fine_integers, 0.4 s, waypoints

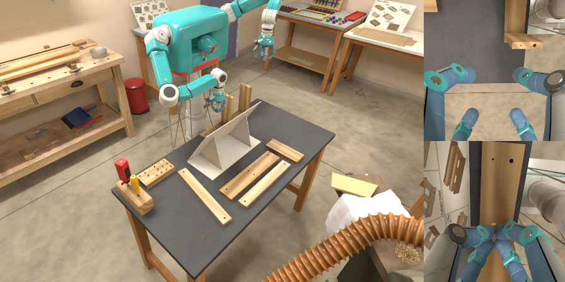R 331 -124 170, -1 0 -100, -75 66 1, 6, tips 0 -9 122, 10 0 122, 0 10 122, -10 0 122. L 412 154 425, -1 -1 -100, -72 -70 2, 56, tips 0 35 123, 34 0 123, 0 -34 123, -34 0 123. Base. Camera 1195 -1084 1033, -52 55 -65, 72 69 1
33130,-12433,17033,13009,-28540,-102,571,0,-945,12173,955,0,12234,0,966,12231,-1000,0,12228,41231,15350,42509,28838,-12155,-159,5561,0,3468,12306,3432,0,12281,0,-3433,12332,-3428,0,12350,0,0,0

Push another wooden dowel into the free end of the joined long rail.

33023,-11536,25331,12304,-28755,-161,0,0,-310,11839,-186,0,11587,0,-171,11591,323,0,11443,41205,15355,42486,28837,-12154,-158,5522,0,3477,12304,3441,0,12275,0,-3443,12326,-3437,0,12344,-1,0,-1
